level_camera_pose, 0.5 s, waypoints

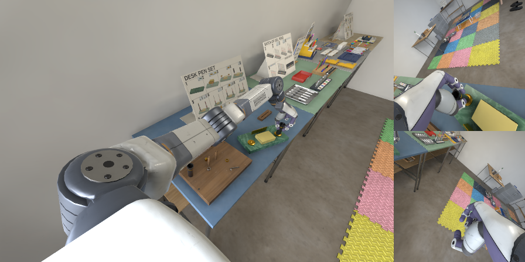R 515 340 -50, 0 100 0, 77 0 64, 11, tips 18 28 107, 18 66 108, 6 43 74, -10 40 66, -21 39 59. L 395 501 557, 0 100 0, -99 0 13, 11, tips 16 -34 124, 24 -57 125, 6 -63 125, -10 -43 56, -22 -42 51. Head 51 43. Camera 1352, 0 69 73, 100 0 0
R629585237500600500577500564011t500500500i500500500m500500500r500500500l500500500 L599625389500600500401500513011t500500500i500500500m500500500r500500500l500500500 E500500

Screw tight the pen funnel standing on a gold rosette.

R629585237499600500577500563012m500500499l501500500 L599625389500600500401500514001t496484494i498507498m500509496l501501500
